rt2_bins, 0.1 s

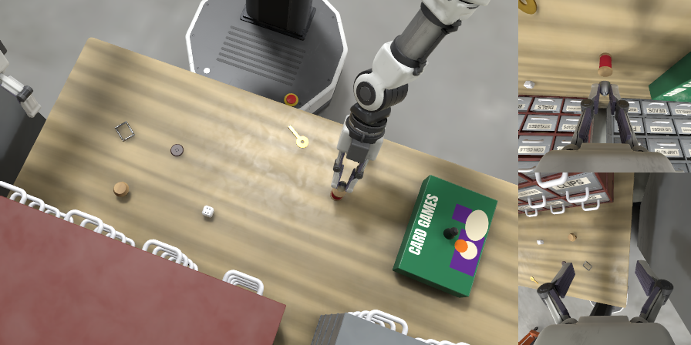R 695 -234 195, 28 27 -92, 3 -96 -27, 96. L 585 363 86, 53 2 -85, -4 100 0, 16. Camera 884 300 1087, -25 -9 -96, -35 94 0

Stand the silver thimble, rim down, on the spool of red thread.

0 128 128 128 128 128 128 0 127 129 123 128 128 128 226
